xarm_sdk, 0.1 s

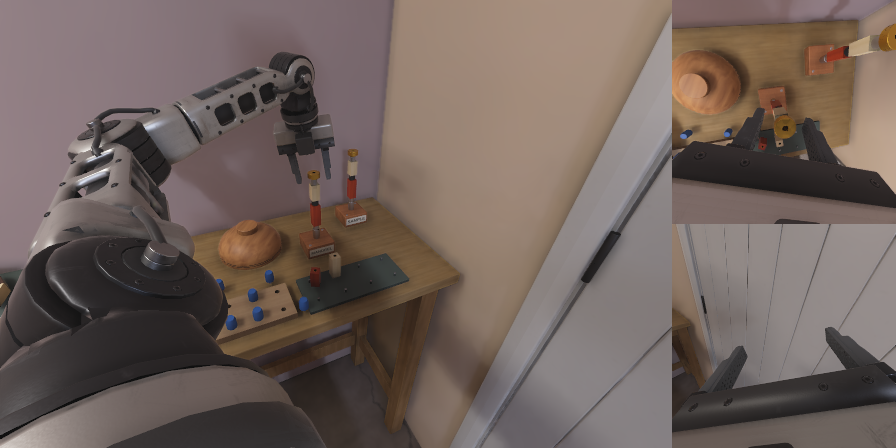R 338 -377 381, 92 35 -18, 39 -81 43, 110. L 391 591 202, 21 9 -97, 85 -50 14, 54. Base. Head 55 33. Camera 91 73 466, 48 69 -55, 82 -57 0
right.set_servo_cartesian([338.3, -377.0, 380.5, 113.1, -62.2, 90.0])
right.set_gripper_position(850)
left.set_servo_cartesian([390.8, 591.0, 201.6, 172.0, -10.7, 61.0])
left.set_gripper_position(414)
base.move(0.0, 0.0, 0.0)
head.move(55.1, 33.4)

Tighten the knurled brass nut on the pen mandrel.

right.set_servo_cartesian([338.5, -377.1, 380.5, 113.1, -62.2, 90.0])
left.set_servo_cartesian([389.9, 589.1, 206.7, 176.6, -3.1, 78.2])
base.move(-0.2, 0.0, 0.0)
